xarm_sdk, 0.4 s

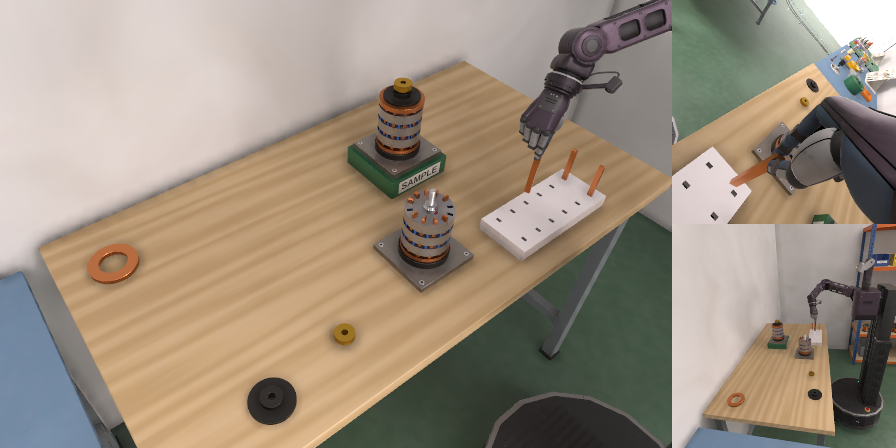R 416 -9 225, -2 2 -100, -22 98 2, 0, tips 12 31 104, 14 44 106, 6 38 52, -8 34 48, -18 34 44. Base. Camera -10 799 891, 55 -42 -72, -61 -79 0
arm.set_servo_cartesian([416.2, -9.2, 225.0, 178.6, -0.7, -167.5])
arm.set_gripper_position(0)
arm.move_thumb(12.4, 31.2, 104.1)
arm.move_index(13.8, 44.3, 105.8)
arm.move_middle(5.6, 37.7, 52.4)
arm.move_ring(-8.2, 34.3, 47.6)
arm.move_little(-18.0, 33.7, 43.7)
base.move(0.0, 0.0, 0.0)

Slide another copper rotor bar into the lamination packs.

arm.set_servo_cartesian([439.6, 82.2, 265.1, 177.5, -0.8, -160.3])
arm.move_thumb(15.2, 45.3, 99.1)
arm.move_index(16.8, 29.0, 99.4)
arm.move_middle(5.6, 37.2, 53.1)
arm.move_ring(-8.3, 34.0, 48.1)
arm.move_little(-17.7, 33.8, 43.7)
base.move(0.0, -0.1, 0.0)
